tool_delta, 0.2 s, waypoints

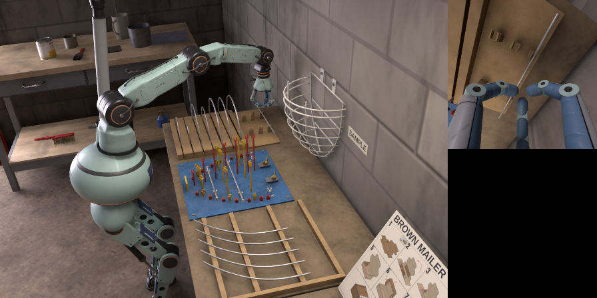R 125 965 1929, 0 100 -1, 99 0 15, 15, tips 0 -16 133, 14 8 133, -13 8 133. Base. Camera 1871, -4 53 85, 100 7 0

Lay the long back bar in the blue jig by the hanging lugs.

R507504526499501494501t500501500i501500500m500500500 B500500500
